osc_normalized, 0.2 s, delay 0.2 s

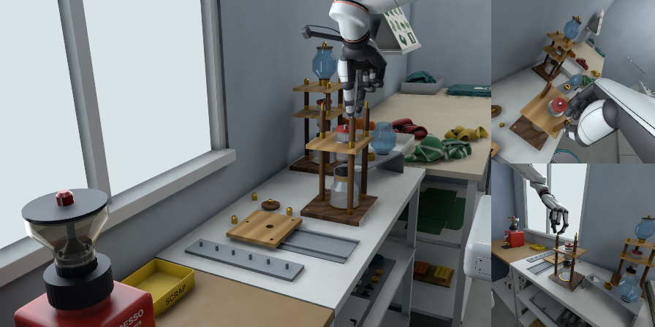R 516 -104 334, 0 0 -100, 10 -100 0, 18, tips 21 45 176, 34 82 178, 9 86 178, -14 60 80, -31 59 73. Base. Camera 121 1099 593, 50 -81 -31, -86 -51 -5

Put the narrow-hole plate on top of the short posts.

[0.205, 0.117, 0.035, 0.000, 0.000, 0.000, -0.06, -0.001, -0.069, 0.000, 0.000, 0.071, 0.000, 0.000, 0.072, 0.000, 0.000, -0.006, -0.002, 0.001, -0.007, 0.010, 0.000, 0.000, 0.000]
